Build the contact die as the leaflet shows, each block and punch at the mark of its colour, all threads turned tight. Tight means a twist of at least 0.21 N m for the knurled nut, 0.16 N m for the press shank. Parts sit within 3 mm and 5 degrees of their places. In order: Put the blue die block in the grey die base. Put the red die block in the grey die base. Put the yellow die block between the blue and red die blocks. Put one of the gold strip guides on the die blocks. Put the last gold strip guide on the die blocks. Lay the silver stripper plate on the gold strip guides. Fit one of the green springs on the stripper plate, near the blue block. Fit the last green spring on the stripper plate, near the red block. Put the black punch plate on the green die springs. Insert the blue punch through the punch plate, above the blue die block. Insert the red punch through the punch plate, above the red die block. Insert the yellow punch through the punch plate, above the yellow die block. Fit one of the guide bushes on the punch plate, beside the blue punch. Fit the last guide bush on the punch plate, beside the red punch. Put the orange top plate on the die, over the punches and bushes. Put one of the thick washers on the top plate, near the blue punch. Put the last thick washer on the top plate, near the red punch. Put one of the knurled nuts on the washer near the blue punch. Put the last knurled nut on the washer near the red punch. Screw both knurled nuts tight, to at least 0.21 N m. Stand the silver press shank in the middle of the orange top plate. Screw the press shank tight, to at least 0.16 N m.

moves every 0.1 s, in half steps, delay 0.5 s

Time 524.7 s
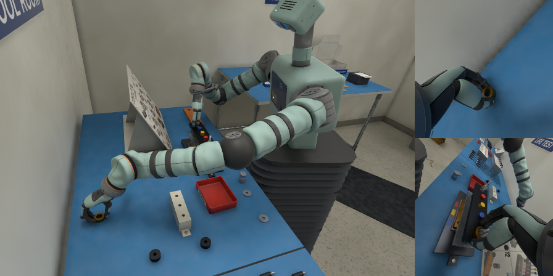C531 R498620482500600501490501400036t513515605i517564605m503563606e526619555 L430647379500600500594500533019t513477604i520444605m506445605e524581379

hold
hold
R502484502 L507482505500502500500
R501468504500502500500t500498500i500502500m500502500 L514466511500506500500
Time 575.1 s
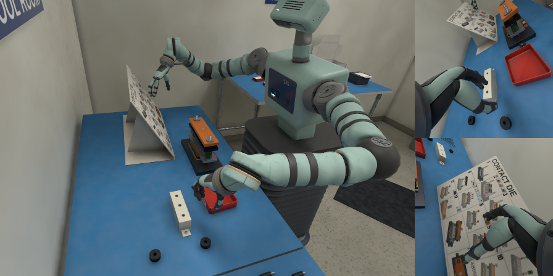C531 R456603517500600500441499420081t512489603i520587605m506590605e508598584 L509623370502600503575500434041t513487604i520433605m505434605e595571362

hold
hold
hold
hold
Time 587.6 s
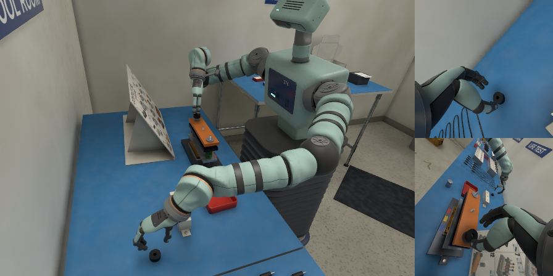C531 R497604482500600500489500401040t513513604i520565605m506566606e502601565 L476635350501600501595499532040t513487604i520434605m506434605e569577372

hold
hold
hold
R501498503 L502496505
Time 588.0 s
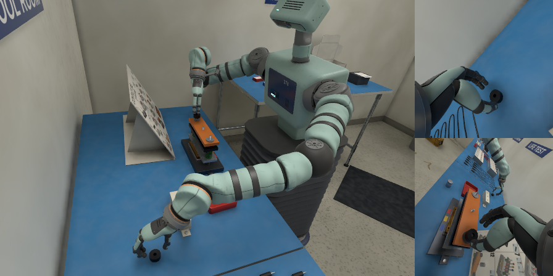C531 R498604482500600500489500401040t513513604i520565605m506566606e502601566 L476639350500600500594500533040t513487604i520434605m506434605e568579372

R500498504 L501494507
L502494505
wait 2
L504506502
L504514502
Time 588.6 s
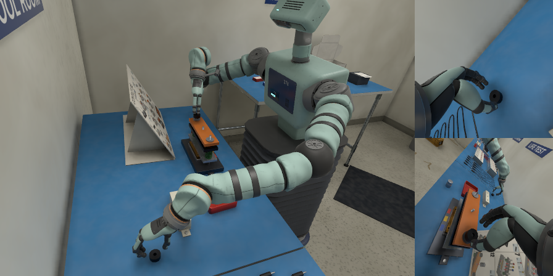C531 R497604482500600500490500401040t513513604i520565605m506566606e502601566 L475639350500600500594500533040t513487604i520434605m506434605e568579372

L504524502
L504530502
L503522504
L501508503
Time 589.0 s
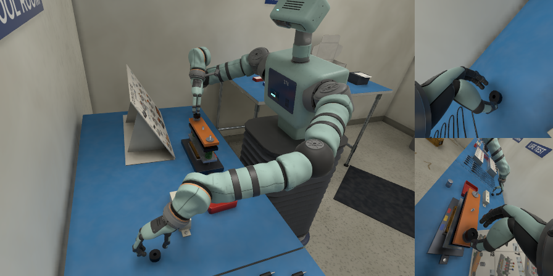C531 R497604482500600500489500401040t513513604i520565605m506566606e502601566 L475639350500600500594500533040t513487604i520434605m506434605e568579372

hold
hold
L503496504t500497500i500503500m500503500
Lt500495500i500505500m500505500
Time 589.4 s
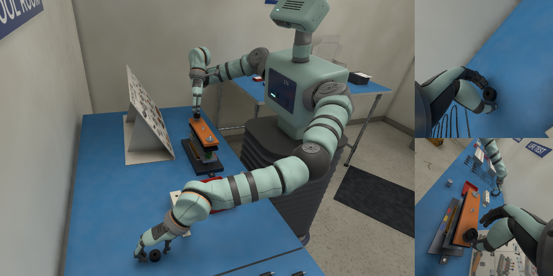C531 R497604482500600500489500401040t513513604i520565605m506566606e502601566 L476645350500600500594500533040t513487604i520434605m506434605e568582373

Lt500495500m500505500
Lt500495500i500505500m500505500
Lt500496500i500505500m500505500
Lt500496500i500505500m500505500
Lt500496500i500505500m500506500
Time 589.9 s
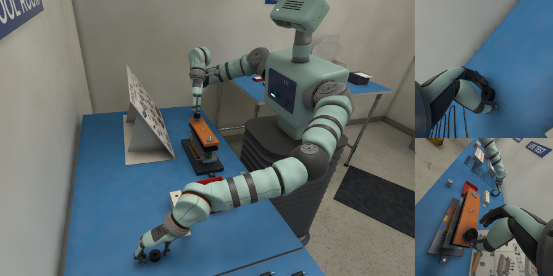C531 R497604482500600500489500401040t513513604i520565605m506566606e502601566 L476646350500600500594500533039t513487604i520435605m506435605e567583374

Lt500501500i500505500m500501500
Lt500493498i499503499m499503498
Lt501484496i499505498m499506497
Lt502480495i499506498m499508497
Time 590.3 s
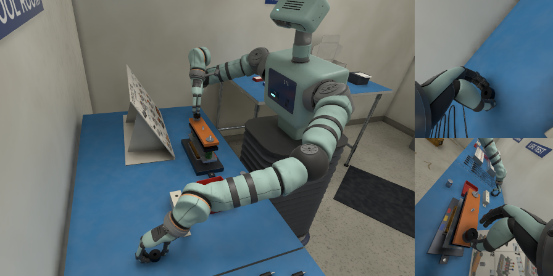C531 R497604482500600500489500401040t513513604i520565605m506566606e502601566 L476646350500600500594500533027t513481605i520441605m506442605e567583374

Lt501485497i499505499m500506498
Li499506499m500507498
Lm500508497
Li499507498
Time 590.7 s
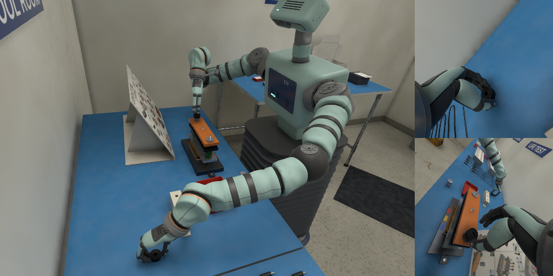C531 R497604482500600500489500401040t513513604i520565605m506566606e502601566 L476646350500600500594500533024t513482605i520445605m506444606e567583374

L503494504
L504482506
L507466513500504500500
L515438537500512500500
L525414566500522500500t501485495
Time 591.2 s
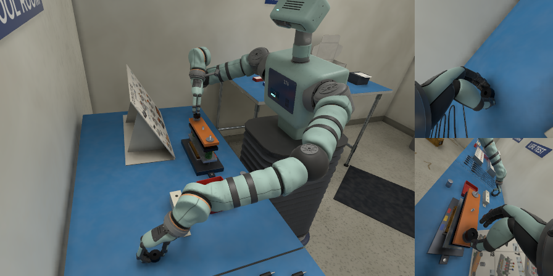C531 R497604482500600500489500401040t513513604i520565605m506566606e502601566 L476646350500600500594500533022t513479605i520444605m505444605e567583374

L536396594500532500500t502483495i499507498m500509497
L544388614500538500500t502481494i499508497m500510496e545436478
L547388624501542498500t502480494i498509497
L548394627502544496500
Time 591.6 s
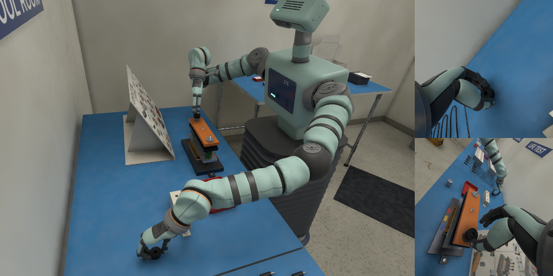C531 R497604482500600500489500401040t513513604i520565605m506566606e502601566 L476643351500600500595500532022t513479605i520445605m505444605e569581373

L548412627503544499500
L548432627503544499500
L548458627501544498500
L547480629501544498500
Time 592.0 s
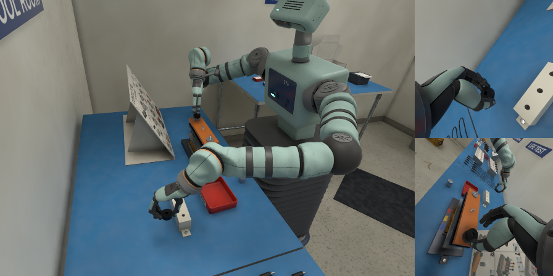C531 R497604482500600500489500401040t513513604i520565605m506566606e502601566 L483623370499600499599501511021t513479604i520445605m505444605e580569366

L547492629501544498500
L548496627503544499500
L545496624503542499500
L543496615501540498500
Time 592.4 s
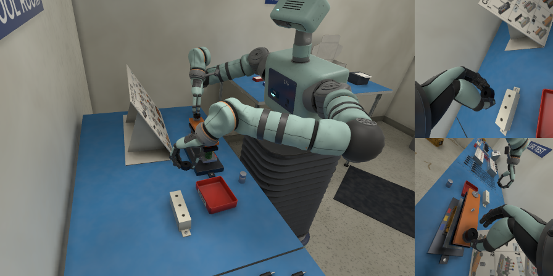C531 R497604482500600500490500401040t513513604i520565605m506566606e502601566 L493604397499600499598501478021t513479604i520445605m506444605e585559365

L535498591501532498500
L524500564503522499500e471502512
L514506534503512499500
L507512513
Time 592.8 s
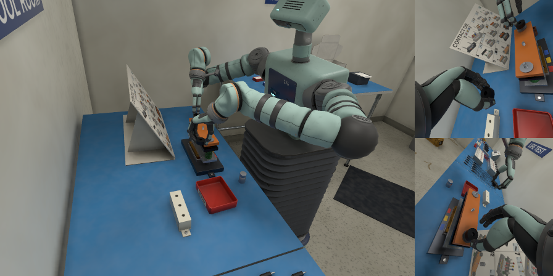C531 R497604482500600500489500401040t513513604i520565605m506566606e502601566 L503602424499600499586500448021t513479604i520445605m506444605e581559366

L505510503
L502502501
Lt501486497i500505499m499507498
hold
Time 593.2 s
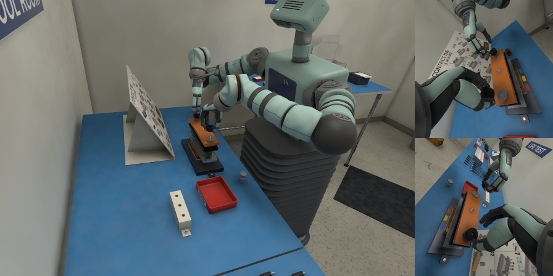C531 R497604483500600500490500401040t513513604i520565605m506566606e502601566 L510602444500600500571500430021t513479604i520445605m506444605e572560370

hold
Lt501486496i499506498
L503498499
hold
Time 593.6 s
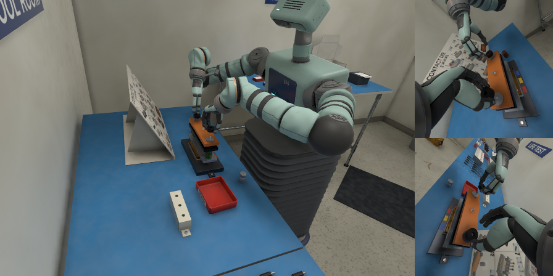C531 R497604482500600500489500401040t513513604i520565605m506566606e502601566 L511605445500600500570500429021t513479604i520445605m506444605e572561370

hold
hold
L502498501
L504500502
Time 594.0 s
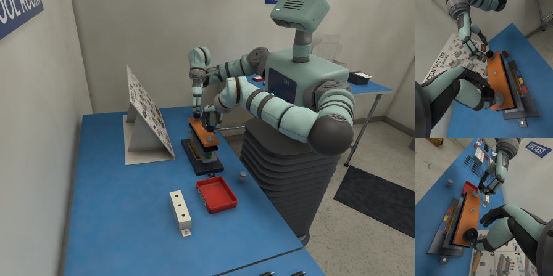C531 R497604482500600500489500401040t513513604i520565605m506566606e502601566 L511605445500600500570500428022t513478605i520445605m505444606e572561370

L504504500499500502500
L504508500
L504514502
L502516501
L502510501
L502504501
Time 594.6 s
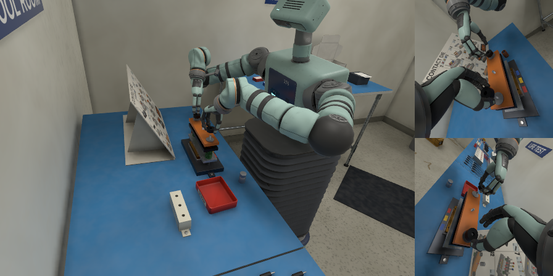C531 R497604482500600500489500401040t513513604i520565605m506566606e502601566 L511605445500600500570500429022t513478604i520445605m505444606e572561370

hold
L502498501
hold
hold
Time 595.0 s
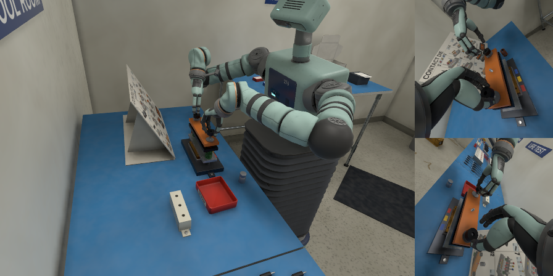C531 R497604482500600500489500401040t513513604i520565605m506566606e502601566 L511608445499600500570500428022t513478604i520445605m505444606e572563370

R504506502
R504516502
R504524502 L502502501
R504528502 L502506501
R504522502 L502506501
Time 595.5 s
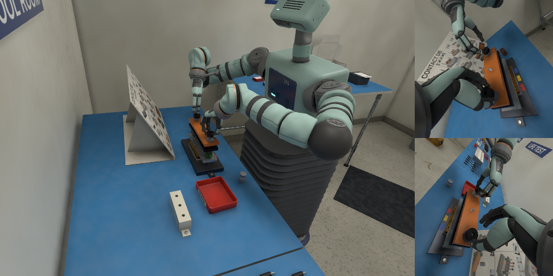C531 R497604482500600500489500401040t513513604i520565605m506566606e502601566 L511609445499600500570500428022t513478604i520445605m505444606e572564370

R504510502 L502504501
hold
Lt500486496i499507498m500509497
Rt500503500i500498500m500497500 Lt500487496m500508497
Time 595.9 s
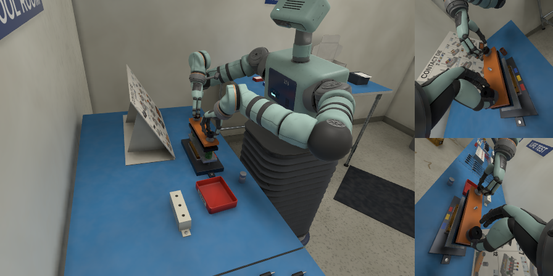C531 R498609483500600500489500401040t513513604i520565605m506566606e504604566 L511610445499600500570500428022t513478604i520445605m505444606e572564370

Rt500505500i500495500m500494500
Rt500505500
Rt500504500i500495500m500494500
Rt500504500i500495500m500495500
hold
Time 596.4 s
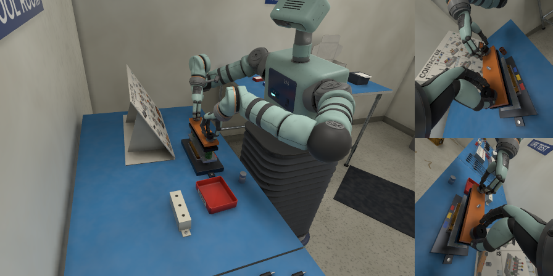C531 R498611483500600500489500401039t513513604i520565605m506566606e505606567 L511611445499600500570500429021t512478604i520445605m505444606e572565370

Rt500503500m500499499
Rt500503499m500496498
Rt501511497i499495498m499493497
Rt501518494i499491497m499489496
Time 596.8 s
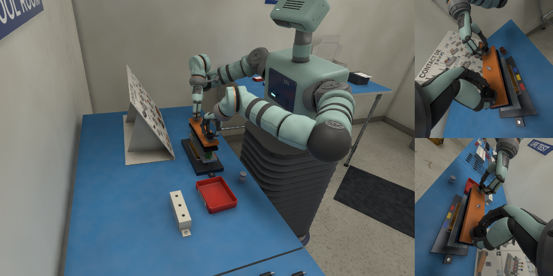C531 R498611483500600500489500401028t513519604i520559605m506559606e505606567 L511611445499600500570500429022t512479604i520445605m505444605e572565370

Rt501517495
R502496501t501517495i499491498m500489496
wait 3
R502496501500518500500t501515496i499493498m500491497 L504496502498520499500
R502496501500542500500t501514496e497496501 L502496501498544499500
R502496501500572500500t501513496i499494498 L502496501500572500500t501485496m500509497
R502498501500598500500t501512497m499492498e477464488 L502496501501596498500t501483495i498508498m500510496
R502496501500610500500i499495499 L500496500501610498500t501481494i498509497m500511496
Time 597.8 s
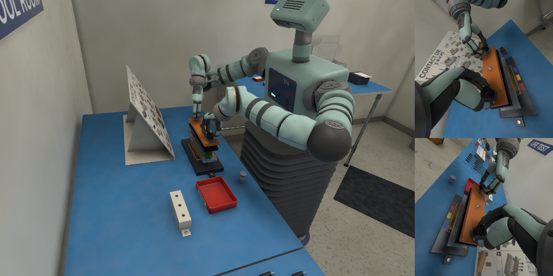C531 R498611483500600500490500401021t513522604i520556605m505557605e505606567 L511611445499600500570500429022t512479604i520445605m505444605e572565370

R502496501498612499500i499494499 L502496501500614500500
R502498501498612499500 L502496501502606501500
R503498499498608499500 L501496503500594500500t500485496i499508498m500509497
R504496502500584500500t501510497i499495498m500493497e483344436 L501496503499564502500t500494499i500503500m500503499
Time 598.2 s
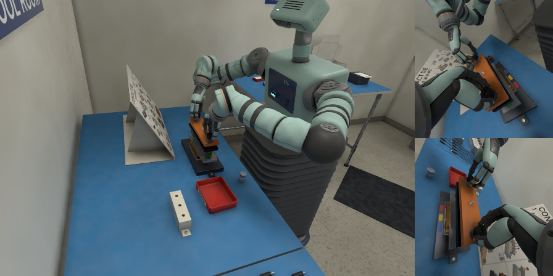C531 R498611483500600501451501413022t513522604i520556605m506557605e504604567 L511611445500600499536499407021t512478604i520445605m505444605e570567371

R506498501500558500500t501510498i499496499m500493498e508320439 L501496503499530502500t499500500i500499500m500499500
R508500502501546498500t501509498m500494498e538294429 L503496504497512501500t499501500i500499500m500499500
R505498503499544497500t501512497i499493498m500491497e580290408 L504496502497508501500t499501500i499498500m500498500
R503496504498544499500t501510497i499493498m500492497e599332402 L504496502497506501500t499501500i500498500m500497500
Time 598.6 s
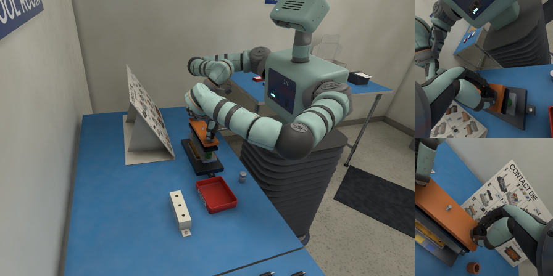C531 R498612482500600500402500478022t513522604i520556605m505557605e495583558 L511611445500600501457501410021t513478604i520445605m505444605e557572380

R500496504500538500500t500503499i500497499m500497499e586396418 L504498502498504499500t499504500i500495500m500494500
R501496503500530500500t499500500i500501500m500501500e562446439 Lt499505500
R501496503498518499500t499499500i500502500m500502500 Lt500503500
Rt499499500i500503500m500503500 L501496503499500502500t500501500
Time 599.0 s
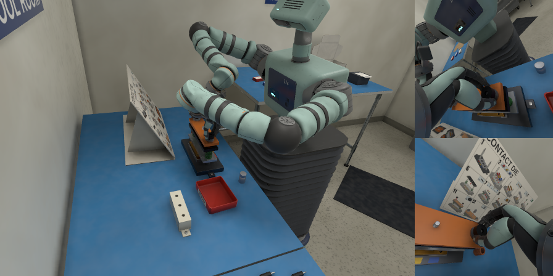C531 R498612482500600501403500523022t513523604i520557605m506558606e496543543 L511611445500600501437500423025t514481605i520443605m505443606e552571385

Rt500498500i500503500m500503500 L501496503i500499500
Rt500497500i500504500m500504500
hold
hold
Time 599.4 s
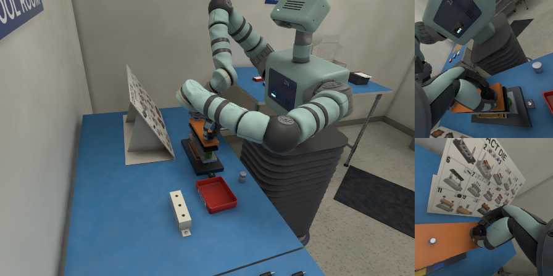C531 R498611482500600500412500548024t513521604i520557605m506558605e515517525 L511611445500600500435500424034t513485605i520438605m505437606e551571386

hold
R502498501t500499500
Rm499500500
Rt500499500
hold
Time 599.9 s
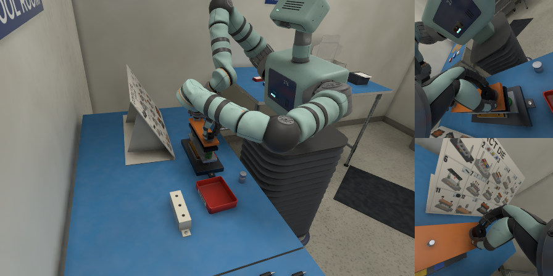C531 R498611482500600500412500548033t513517604i520562605m506563605e516516525 L511611445500600500435500424035t513485605i520437605m505436606e551571386

Ri500501500
R504498502500490500500 L502496501500490500500
R504498502500472500500 L501498503500472500500
R501498503500444500500 L501498503500444500500
R501498503500414500500 L502496501500412500500
R503496504500394500500 L502498501500394500500
R503496504500388500500 L501498503500388500500
R500498504500386500500e470552626 L501498503500386500500
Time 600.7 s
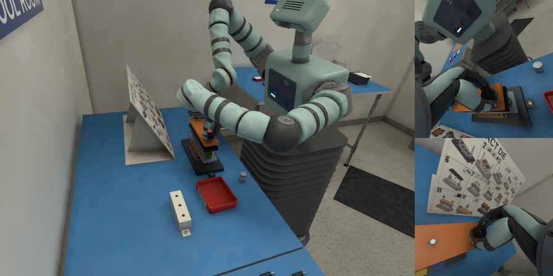C531 R498611482500600500411500546034t513516604i520563605m505563605e515516525 L511611445500600500437500422035t513485605i520437605m505436606e551571385

R500500504500386500500 L502496501500386500500
R501498503498398499500 L504494502502400501500
R501498503498420499500e508504542 L503496504501422503500
R502498501499436497500 L502498501499436502500
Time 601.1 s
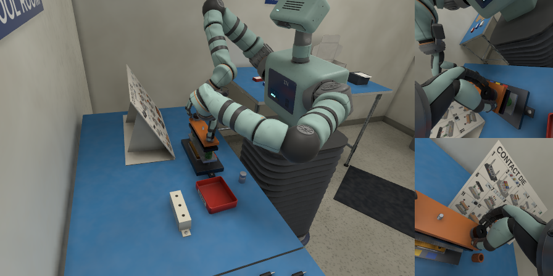C531 R498611482500600501401500488035t513516604i520563605m505563605e508520542 L511611444500600499492499400035t513485605i520437605m505436606e562572376

R501496498499440497500 L501498498500440500500
R499496497500440500500e493518510 L501498498502440501500
R498496499499440502500e473572536 L502496501500438500500
R503498504500438500500 L502496505500438500500
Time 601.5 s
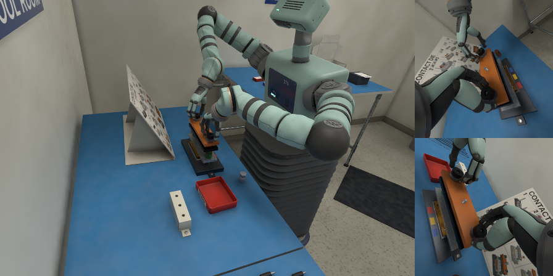C531 R498612483500600501442501419035t513516604i520563605m505563605e504529565 L511611445501600500568499426035t513485605i520437605m505436606e571564370

R502498505498434499500 L500496504500434500500
R504498502498414499500 L503498504501416498500
R504498500500398500500t500502500i500498500m500497500 L502498501500400500500
R504498500498406499500t500504500i500496500m500495500 L501496498497406501500
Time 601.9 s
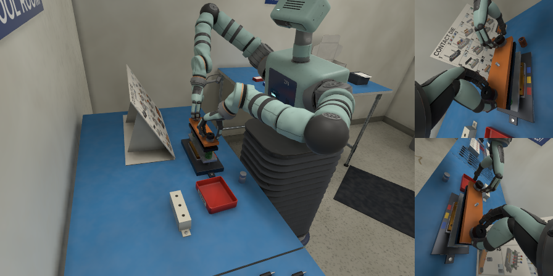C531 R498611482500600501485501401035t513516604i520563605m505563605e506528567 L511611444500600500594500465035t513485605i520437605m505436606e569561372

R504498500500422500500i500496500m500495500 L503496499498420499500
R504496500502430501500t500504501i500496501m500495500e482534446 L504498504499428497500t500498500i500502500m500502500e462414584
R504496500502440501500i500496501m501500500 L506498505499436497500t500494500i500505500m500506500e485358624
R502498501500450500500t500502500i500499500m500498499 L504494502498444499500i500505500e508344649
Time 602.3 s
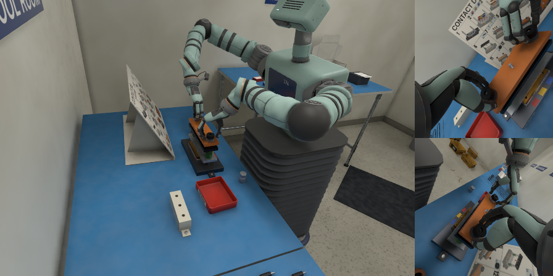C531 R497611483499600501538501408035t513516604i520563605m505563605e499546571 L511612445501600501598499518035t513485605i520437605m505436606e559556379

R504496502500470500500t501515496i499494498m500493497 L501488498499464502500t500495500i500505500m500505500e514406606
R504498502t501521493i498491497m499489496e496512489 Lt500495499i499503500m500503499e507470539
R503498499502522501500t501514496i499495499m500493498e500518518 L502496496500518500500t501485495i499507498m500508496
R504498497502552501500t501515495i499494498m500490497 L502498496500548500500t501483495i499508498m500509496
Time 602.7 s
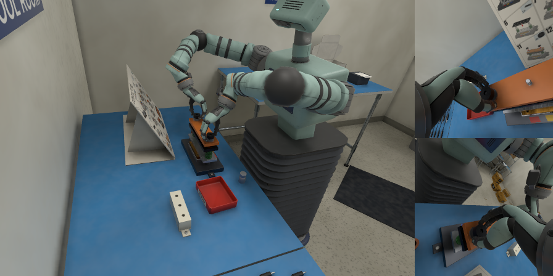C531 R497611483500600500586500448026t513520604i520559605m505558606e495555561 L511612445501600500569499573035t513485605i520437605m505437606e548540396

R503498499501582503500t500515495i499493498 L503498499500578500500t501481494i499509497m500510496
R503498499499604502500t500516495 L503496499502602501500t501479493i499510497m500510497
R501498498500612500500e525460566 L503496499502612501500
R500498500500612500500t501515496i499494499 L503496499502614501500t501481494i499509498
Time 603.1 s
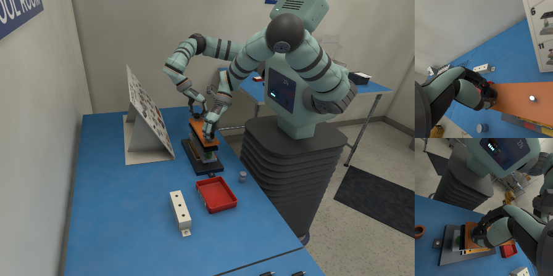C531 R497611483500600500595500470022t513522604i520556605m505557605e494558556 L511611445500600500546500589024t513478605i520442606m505441606e550518418

R500498500497604501500t500514496i499495499m500491497 L501496498502606501500t500483495i499508498m499509497
R500498500497594501500t500513497m500492498 L501498498501596503500t500486496i499506499m499508498
R501498503500586500500t499511497i500496499m500493498 L500498500502588501500t499490497i499505499m500506498e539508468
R501498503500580500500t499510497i500497499 L501498498501580498500t499493498i499503499m500505499
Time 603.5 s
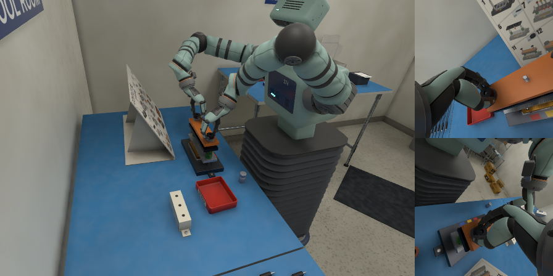C531 R498612483499600501564501423021t513522604i520556605m505557605e496557569 L511612445501600500585499552021t514477604i520444605m505443605e554524402

R499498502499576502500t500508498m499494498 L500498500500574500500t499495499m500504499
R499498502499574502500i499498499 L499498502501572503500m500504499e503534481
R499498502500584500500t500509498i499497499m499493498 L497498501502582501500t499491498i500505499m500505498e495590462
R499498502500594500500t500511497i499495499m500492497 L500498500503594499500t499487496m500505498
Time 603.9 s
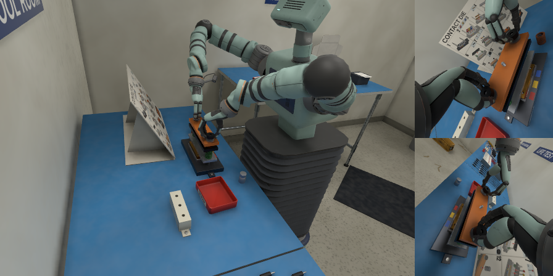C531 R498612483500600501491501400022t514522604i520556605m506557605e501543575 L511612445501600499597499476021t514477604i520444605m505443605e566534382

R499498502500604500500t500513497i499494499m500491497 L500498500503604499500
R501498503500610500500t500514496i499494499m500491497e523434370 L501496503503612499500t498488497i499506499m500506499
R501498503501606503500 L501496503503610499500t498488496m500507498
R501496503501594503500t500512497i499496499m500492498 L501496503503604499500t498488497
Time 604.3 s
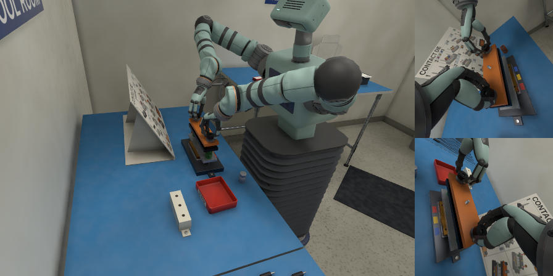C531 R498612483500600500438500422022t513522604i520556605m505557605e501540569 L511612445500600499568499427022t514478604i520443605m505443605e570535379

R502496505500566500500t500505499i500498500m500497499 L502496505500578500500t499495499i500503499m500503499
R502498505500534500500t501500500i500501500m500501500e518484464 L502496505500546500500t501500500i500499500m500500499
R503496504500512500500t500499500 L502496505500520500500t501501500m500499500
Rt500499500i500502500m500502500 Lt500501500i500498500m500498500
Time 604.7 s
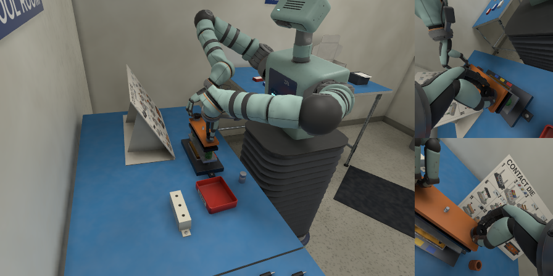C531 R498612482501600500401501486022t514522604i520556605m505557605e502529547 L511612444500600499499499400021t514477604i521443605m505442605e563553377

Rt500499500i500503500m500503500 Lt500502500i500497500m500497500
R501498503t500497500i500504500m500504500 Lt500503500i500496500m500496500
Rt499496500i500505500m500504500 Lt499504500i500496500
R501498503500492500500 L501498503500494500500m500498500
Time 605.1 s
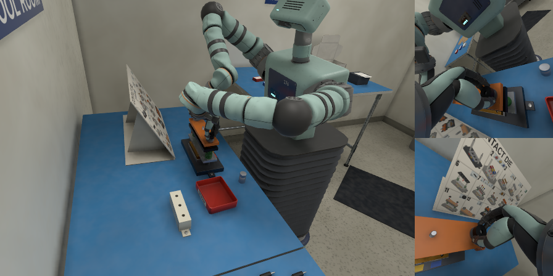C531 R497612482500600500407500536023t514520604i521556605m506557605e509522531 L511612444500600500444500417023t514478604i521443605m505442605e553558384

R502498501500474500500 L502498501499476502500
R502498501498450499500 L502498501497450501500t499501500
R503498504498420499500 L504498502498420499500e546484463
R503498504498398499500 L503496504500398500500t499501500
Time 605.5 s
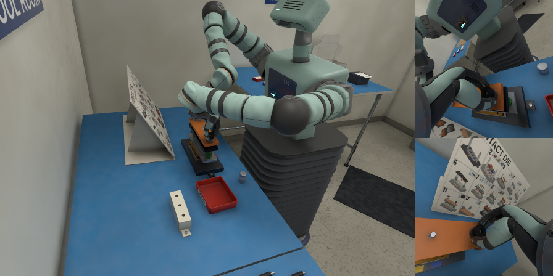C531 R497612483500600500407500537029t514519605i521559605m506560605e509521531 L511611445500600500442500418029t515481604i521440605m505439605e552558385

R503498504499390502500i499500500 L501496503499390502500i499500500
R501498503499392502500e488554613 L501496503501392503500e549442482
R500498504498406499500 L502496501501406503500
R501496503498416499500 L504496502502418501500e515422519
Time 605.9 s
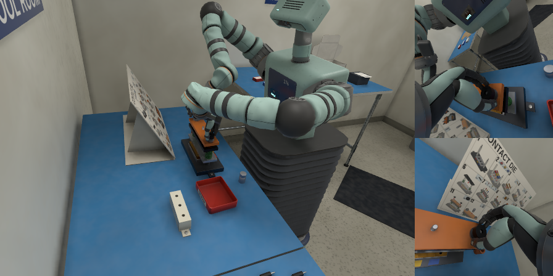C531 R497612482500600500402500518035t513516605i521563605m506563605e506523536 L511612445500600499459499409034t514484604i521437605m505437605e556557382

R502498501500420500500 L504498502500422500500
R500498500500422500500 L504498502500422500500e495472515
R500498500498422499500 L502496501500420500500e487516500
R499498497498418499500e488548519 L498496499501416503500
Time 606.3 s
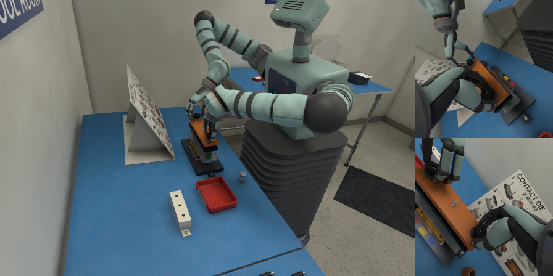C531 R498612483500600501418500442035t513515605i520563605m506563605e501534561 L510612445500600498537499407035t513484604i520437605m505437605e568548375

R499496497500412500500e477580511 L498496499501410503500
R501498503500404500500 L500496504499404502500
R503498504498394499500 L502498505500396500500
R504496502498388499500t500504500i500497500m500496500 L502496501500390500500t500497500i500504500m500504500
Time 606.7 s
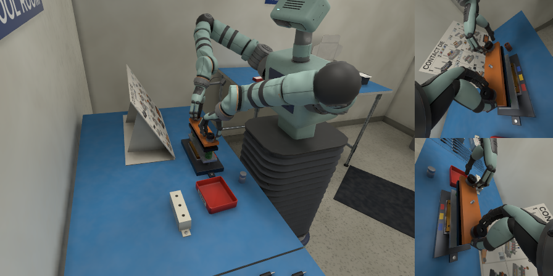C531 R498612483500600501467501406035t513515605i520563605m506563605e502538572 L511612445501600499583499445035t513484604i520437605m505437605e570536379

R505496498500392500500t500505500i500496500m500495500 L503496499498390499500t500495500i500505500m500505500
R505496498500404500500t500505500i500496500m500495500 L503496499497398501500i500505500m500505500
R504498500500434500500t500504500i500495500m500500499e491506442 L504496500497426501500t499496500i500504500m500504500e478458597
R504498500502466501500t500503499i500499500m500498499 L504496502498456499500t500496499m500502499e495456580
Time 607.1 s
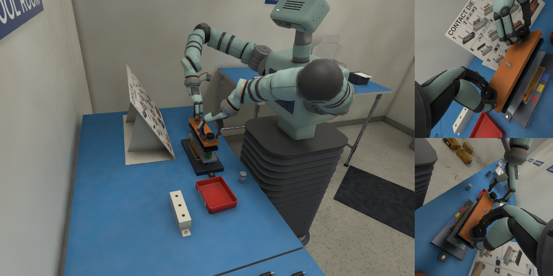C531 R497612483500600501531501405035t513515605i520563605m506563605e499550574 L511612445500600500600500509035t513484604i520437605m505437605e561535385

R504496500501492503500t501514496i500494498m499493497 Lt501484496i499508498m500507497
R504496502501514503500t502522492i499491497m499488496 L502496501500506500500t503475491i499512496m500512495
R503498499502548501500t501513496i499495499m500494498 L503498499500540500500t502478492m500513495
R503496499500580500500t501514496i499495499m500492498 L504498497500572500500t502478492i498513496m500514495
